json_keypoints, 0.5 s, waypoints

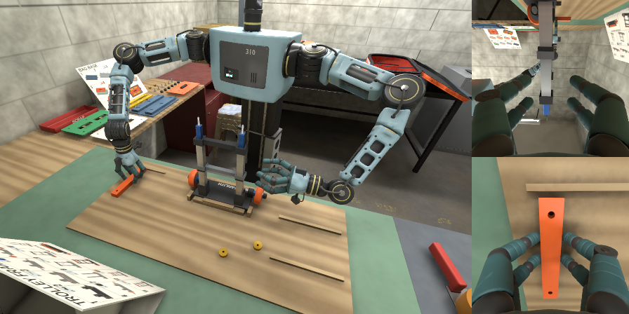R 464 -310 26, 0 0 -100, -20 98 0, 28, tips 19 -21 131, 19 24 131, -19 22 131, -19 -22 131. L 362 221 209, 16 -99 0, 99 16 0, 51, tips 19 34 131, 19 -34 131, -19 -34 131, -19 34 131. Base. Camera 876 408 652, -71 -39 -58, -50 86 3
{"right": {"points": [464.1, -310.0, 146.0, 469.3, -333.6, 26.0, 459.5, -286.4, 26.0], "thumb": [18.7, -20.8, 131.0], "index": [18.6, 23.6, 130.7], "middle": [-18.6, 22.2, 131.2], "ring": [-18.6, -21.6, 131.3]}, "left": {"points": [342.5, 339.8, 209.0, 396.9, 227.0, 208.9, 326.4, 215.6, 209.1], "thumb": [18.6, 34.1, 130.8], "index": [18.6, -33.6, 130.7], "middle": [-18.6, -33.7, 131.0], "ring": [-18.6, 33.7, 130.9]}, "base": [0.0, 0.0, 0.000]}

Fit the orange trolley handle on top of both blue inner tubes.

{"right": {"points": [465.1, -310.7, 145.9, 467.0, -323.6, 25.8, 461.6, -296.4, 26.0], "thumb": [18.2, -4.5, 125.1], "index": [18.6, 0.2, 122.0], "middle": [-18.6, -2.6, 121.4], "ring": [-18.6, 2.4, 121.7]}, "left": {"points": [340.7, 339.5, 208.5, 397.0, 227.6, 208.9, 326.3, 215.1, 209.0], "thumb": [18.6, 34.5, 130.7], "index": [18.6, -34.0, 130.7], "middle": [-18.6, -34.1, 131.1], "ring": [-18.6, 34.1, 130.9]}, "base": [-0.3, 0.0, 0.000]}
